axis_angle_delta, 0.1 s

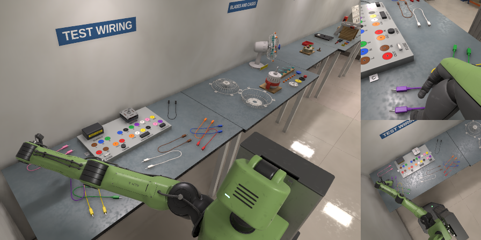R 214 -766 74, -16 -47 -87, -70 67 -24, 14, tips 15 26 124, 15 67 125, 6 43 74, -10 40 67. Base. Camera 437 80 957, -61 -51 -61, -69 72 9

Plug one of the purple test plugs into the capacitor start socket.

position: 0.0 0.0 -0.7; gripper: 1.4; thumb: 0.0 0.0 0.0; index: 0.0 0.0 0.0; middle: 0.0 0.0 0.0; ring: 0.0 0.0 0.0
base: 0.0 0.0 0.0
